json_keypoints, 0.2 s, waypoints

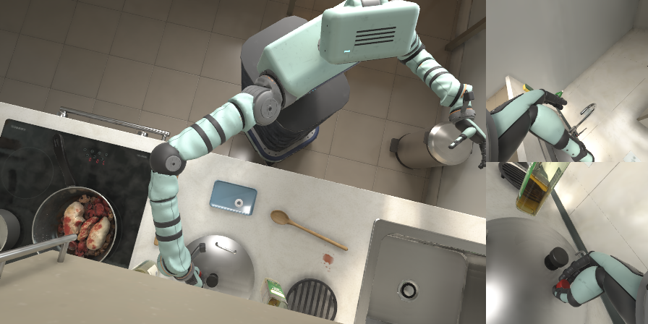R 430 -674 47, 0 0 -100, 98 -20 0, 11, tips 13 26 104, 18 49 105, 3 51 105. L 510 211 216, 43 -89 17, -89 -44 -7, 81, tips 13 10 103, 18 -89 104, 3 -89 105. Base. Camera 263 -399 1046, -8 5 -100, 51 86 0
{"right": {"points": [429.7, -673.0, 167.0, 414.2, -670.5, 47.0, 445.1, -676.7, 47.0], "thumb": [12.7, 26.2, 104.1], "index": [17.9, 49.3, 105.4], "middle": [3.4, 51.2, 105.4]}, "left": {"points": [458.5, 317.4, 195.8, 465.1, 188.5, 212.1, 554.9, 233.2, 219.3], "thumb": [12.7, 10.3, 103.3], "index": [17.8, -89.0, 104.3], "middle": [3.4, -89.5, 105.3]}, "base": [0.0, 0.0, 0.000]}

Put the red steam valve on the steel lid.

{"right": {"points": [429.3, -673.2, 157.2, 418.8, -671.5, 37.2, 438.4, -675.4, 37.1], "thumb": [15.2, 44.6, 97.3], "index": [16.9, 35.0, 99.0], "middle": [3.6, 44.8, 102.6]}, "left": {"points": [459.0, 316.8, 195.9, 465.5, 187.9, 212.1, 555.3, 232.6, 219.4]}}
